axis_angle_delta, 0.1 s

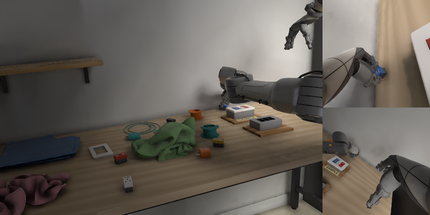R 606 -245 342, 0 0 -100, 100 0 0, 104, tips 9 -10 133, 25 112 135, 7 113 135, -11 113 131. L 902 -34 35, 37 22 -90, -51 86 0, 20, tips 16 -32 134, 25 -68 135, 7 -68 135, -11 -46 60. Base. Camera -336 789 427, 91 -33 -25, -36 -93 -7

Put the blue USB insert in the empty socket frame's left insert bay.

right position: 0.0 0.0 0.0
left position: 0.0 0.0 2.9; rotation: 0.02 0.02 1.00 3.0; gripper: 0.5; thumb: 0.2 -1.7 -0.6; index: -0.1 0.9 -0.3; middle: -0.1 0.9 -0.3; ring: 0.0 0.0 0.0
base: 0.0 0.0 0.0
